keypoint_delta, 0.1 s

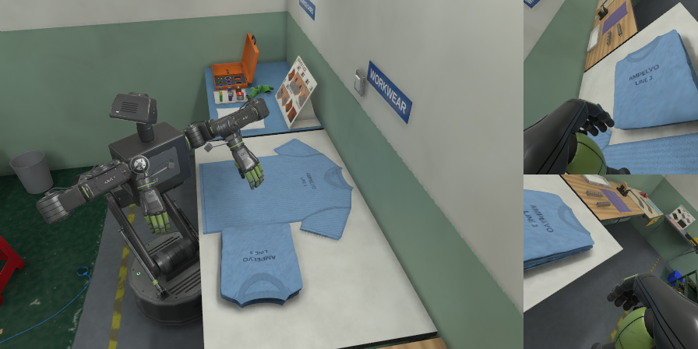R -381 991 1011, 1 100 0, 47 0 -89, 62, tips 15 8 124, 21 85 126, 4 85 125, -12 86 122, -27 84 111. L -76 957 1200, 14 99 7, -55 1 84, 62, tips 15 -9 125, 21 -85 125, 4 -85 125, -12 -86 122, -27 -88 109. Base. Camera 1173, -1 61 79, 100 2 0

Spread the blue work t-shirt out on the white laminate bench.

R517509519502500498496500504t500500499i500500500m500500500r500500500l499504498 L543515514508498508509498498t500500500i500500500m500500500r500500500 B500500500
